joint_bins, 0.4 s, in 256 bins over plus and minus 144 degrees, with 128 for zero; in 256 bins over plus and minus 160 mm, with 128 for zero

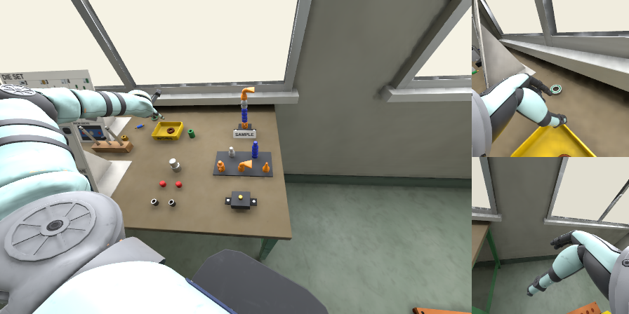R joints 127 119 -78 125 -95 88 -142, 379 -311 386, 12 45 -88, 97 -26 0, 81, tips 13 -10 103, 18 89 104, 3 90 105. L joints 77 94 -102 77 67 -48 147, 513 680 55, 50 2 -87, 5 -100 1, 31, tips 13 -10 105, 13 -69 106, 5 -37 62. Torso joints 226. Base. Head 27 44. Camera 140 38 494, 54 33 -78, 45 -89 -7

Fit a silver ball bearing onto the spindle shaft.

128 128 128 128 128 128 128 255 128 128 128 128 128 128 128 128 128 124 118 128 106 140 131 118 97 128 128 128 128 128 128 128 128 128 128 128 128 128 128 128
